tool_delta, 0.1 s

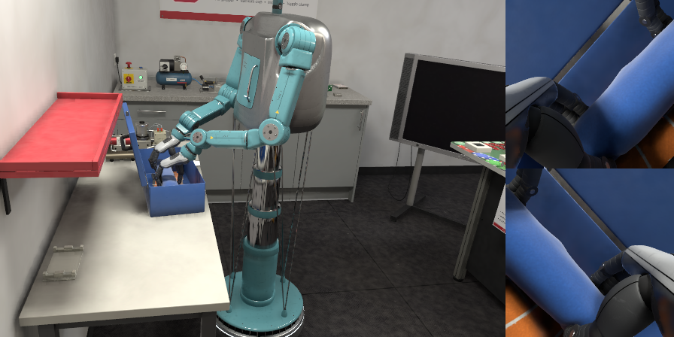R -327 693 1676, -7 100 -4, -90 -8 -44, 42, tips 16 16 124, 20 74 126, 4 73 125. L -275 694 1520, -8 100 -2, 98 8 18, 40, tips 15 -15 125, 21 -71 126, 4 -69 125. Base. Camera 768, 2 37 93, 100 -6 0

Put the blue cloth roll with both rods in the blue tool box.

R500498506501500500485t501523495i500485497m501492498 L500502506499500500485t501479497i499513497m500507498 B500500500
